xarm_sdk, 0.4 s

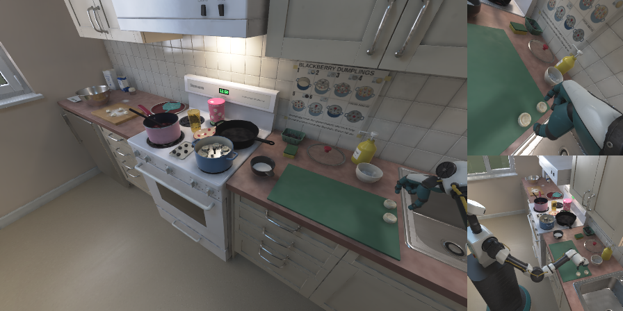R 510 -592 1046, 0 0 -100, 100 -1 0, 35, tips 15 12 124, 15 81 125, 6 44 74, -10 40 66, -21 39 60. Base. Head 2 38. Camera 78 -3 1564, 79 3 -62, 3 -100 0
arm.set_servo_cartesian([510.2, -591.7, 1045.7, -179.8, -0.3, 89.4])
arm.set_gripper_position(312)
arm.move_thumb(15.1, 12.2, 123.9)
arm.move_index(15.2, 81.3, 125.1)
arm.move_middle(6.5, 43.7, 74.2)
arm.move_ring(-9.5, 40.4, 66.0)
arm.move_little(-21.4, 38.7, 59.5)
base.move(0.0, 0.0, 0.0)
head.move(2.0, 38.0)

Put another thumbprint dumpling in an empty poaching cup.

arm.set_servo_cartesian([503.4, -594.7, 960.7, -179.8, 0.2, 89.9])
arm.set_gripper_position(315)
arm.move_thumb(15.2, 11.9, 123.9)
arm.move_index(15.2, 81.5, 125.1)
arm.move_middle(6.5, 43.7, 73.6)
arm.move_ring(-9.5, 40.5, 66.0)
arm.move_little(-21.2, 38.7, 59.6)
base.move(0.0, -0.1, 0.0)
